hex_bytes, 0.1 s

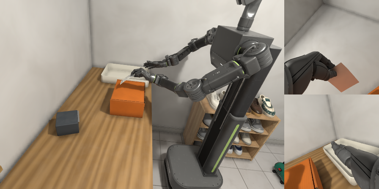R 115 501 1197, -64 58 -51, -62 0 78, 23, tips 50 84 64, 22 117 85, 4 124 91, -14 115 88, -33 98 77. L -11 469 998, -91 41 2, 41 91 -1, 0, tips 13 -35 104, 21 -43 106, 6 -45 105, -9 -36 47, -18 -35 43. Base. Camera 704, 6 52 85, 99 -11 0

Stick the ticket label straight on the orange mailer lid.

800800800800800800B0B7D78157F18008008008008008008008008007FB81A7D6800808808800800800FFF800800800800800800800800800800800800800800800800800800
